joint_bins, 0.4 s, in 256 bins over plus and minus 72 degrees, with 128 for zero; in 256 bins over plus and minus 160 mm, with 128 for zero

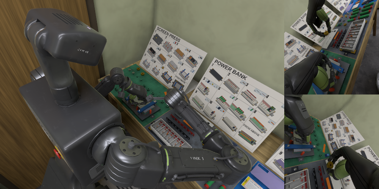R joints 70 40 -82 119 39 -63 44, 466 -48 138, 17 -1 -98, 76 64 13, 18, tips 14 30 124, 24 63 125, 6 63 125, -10 43 56, -22 42 51. L joints 9 13 -17 128 26 -95 -8, 386 98 78, 1 0 -100, -77 64 0, 5, tips 18 -32 107, 19 -60 108, 6 -44 64, -10 -42 58, -22 -41 52. Torso joints 458. Base. Camera -83 -402 862, 49 50 -72, 72 -69 1

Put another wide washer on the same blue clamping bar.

128 128 128 128 128 128 128 9 128 128 128 128 128 128 128 128 128 128 128 128 128 128 128 123 130 122 128 124 135 131 0 128 128 128 128 128 128 128 128 128 128 128 128 128 128 128 128 128 128 128
